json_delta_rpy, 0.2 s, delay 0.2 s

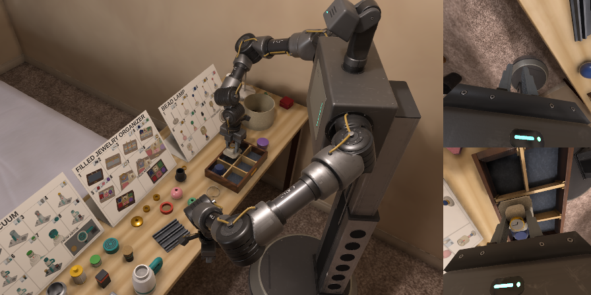R 400 -266 103, -1 0 -100, -86 51 0, 35. L 457 303 132, 0 0 -100, 8 -100 0, 20. Base. Camera 378 1030 1410, 4 -70 -71, -100 -6 1

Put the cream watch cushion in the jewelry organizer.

{"right": {"position": {"x": 0.8, "y": 0.8, "z": -1.7}, "grip": 0.27}}
